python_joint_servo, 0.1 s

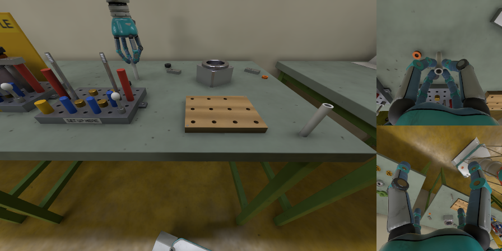R joints 95 104 -57 109 120 -115 -54, 313 -440 1195, 0 -1 -100, 0 100 -1, 126, tips 0 -73 123, 72 0 123, 0 72 123, -72 0 123. L joints 74 48 -64 44 -95 87 -17, 609 403 897, 0 0 -100, 88 -47 0, 19, tips 0 16 123, 16 0 123, 0 -17 123, -15 0 123. Torso joints 429. Base. Camera 157 26 1029, 71 23 -66, 31 -95 0
right.servo_j([1.657, 1.814, -0.999, 1.911, 2.098, -2.010, -0.948])
right.gripper.move(0.126)
right.move_thumb(0.000, -0.073, 0.123)
right.move_index(0.072, 0.000, 0.123)
right.move_middle(0.000, 0.072, 0.123)
right.move_ring(-0.072, 0.000, 0.123)
left.servo_j([1.291, 0.832, -1.124, 0.774, -1.662, 1.518, -0.304])
left.gripper.move(0.019)
left.move_thumb(0.000, 0.016, 0.123)
left.move_index(0.016, 0.000, 0.123)
left.move_middle(0.000, -0.017, 0.123)
left.move_ring(-0.015, 0.000, 0.123)
torso.move(0.429)
base.move(0.000, 0.000, 0.000)

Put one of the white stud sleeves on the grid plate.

left.servo_j([1.292, 0.837, -1.123, 0.781, -1.660, 1.521, -0.301])
left.gripper.move(0.011)
left.move_thumb(0.000, 0.011, 0.123)
left.move_index(0.010, 0.000, 0.123)
left.move_middle(0.000, -0.012, 0.123)
left.move_ring(-0.009, 0.000, 0.123)
